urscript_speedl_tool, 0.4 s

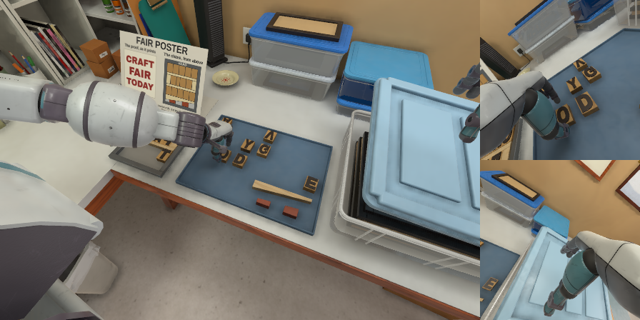R 421 267 321, 0 100 0, 50 0 87, 119, tips 21 -14 152, 30 130 154, 6 130 155. L -61 632 522, 4 100 5, -41 6 -91, 36, tips 21 -19 153, 22 -97 155, 9 -54 92. Camera 1465, 0 80 60, 100 0 0

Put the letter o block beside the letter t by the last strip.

speedl(in_tool([0.000, 0.000, 0.000, 0.00, 0.00, 0.00]), a=5) # right
rq_move(0) # right
set_thumb([0.000, 0.000, 0.000]) # right
set_index([0.000, 0.000, 0.000]) # right
set_middle([0.000, 0.000, 0.000]) # right
speedl(in_tool([-0.001, 0.004, 0.036, 0.00, 0.00, 0.00]), a=5) # left
rq_move(178) # left
set_thumb([0.000, 0.000, 0.000]) # left
set_index([0.000, 0.000, 0.000]) # left
set_middle([0.000, 0.000, 0.000]) # left
